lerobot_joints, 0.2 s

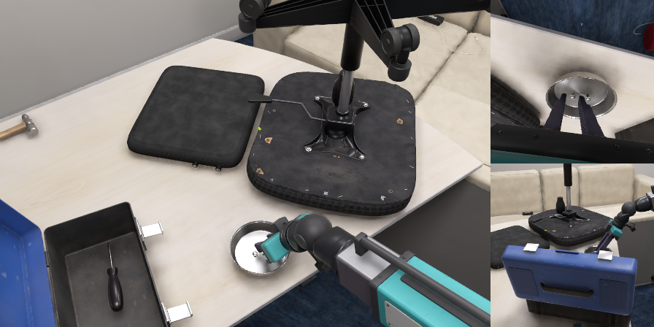R joints -5 72 67 1 -39 -1, 751 63 39, 54 5 -84, -10 100 0, 28. Torso joints 685. Camera 239 413 1070, 56 -33 -76, -54 -84 -3
{"j1.pos": -4.9, "j2.pos": 72.0, "j3.pos": 67.4, "j4.pos": 0.6, "j5.pos": -39.2, "j6.pos": -0.9, "grip.pos": 22, "t1.pos": 685.3}

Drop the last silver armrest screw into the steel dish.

{"j1.pos": -5.0, "j2.pos": 73.4, "j3.pos": 63.0, "j4.pos": 0.6, "j5.pos": -40.5, "j6.pos": -0.9, "grip.pos": 22, "t1.pos": 685.4}
